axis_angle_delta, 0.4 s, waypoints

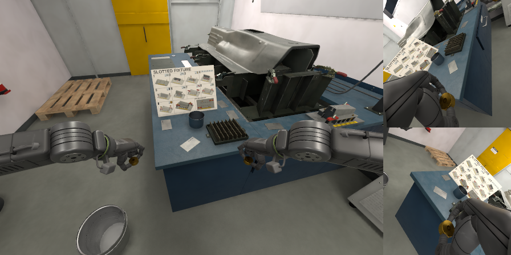R 428 -185 937, 0 0 -100, 87 50 0, 13, tips 14 21 91, 15 56 92, 6 37 53, -8 36 47, -18 35 42. L 425 185 937, 0 0 -100, -87 50 0, 13, tips 14 -21 91, 14 -55 92, 5 -38 52, -9 -36 47, -18 -35 43. Base. Head 0 40. Camera 139 -1 1328, 76 0 -65, 0 -100 0

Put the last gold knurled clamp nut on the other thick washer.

right position: -0.1 0.1 0.1; rotation: -0.97 -0.23 0.02 0.1; gripper: 0.0; thumb: 0.0 0.3 -0.2; index: 0.0 -0.6 -0.3; middle: 0.0 0.0 0.1; ring: 0.0 -0.1 0.0; little: 0.0 0.0 0.0
left position: -0.1 0.1 0.0; rotation: -0.89 -0.45 -0.09 0.1; gripper: 0.0; thumb: 0.0 -0.3 -0.1; index: 0.1 0.6 -0.2; middle: 0.0 0.0 0.0; ring: 0.0 0.0 0.0; little: 0.0 0.0 0.0
base: 2.0 -7.9 0.9
head: 0.1 0.0
